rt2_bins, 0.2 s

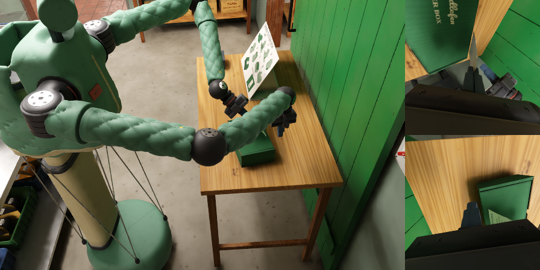R 879 109 166, 0 0 -100, -94 -33 0, 0. L 750 166 191, 74 -27 -61, 67 23 71, 0. Base. Camera 749 -1006 1263, -14 70 -70, 99 13 -7

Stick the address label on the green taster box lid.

0 125 128 128 128 128 127 255 124 128 130 128 128 126 255 128 128 128
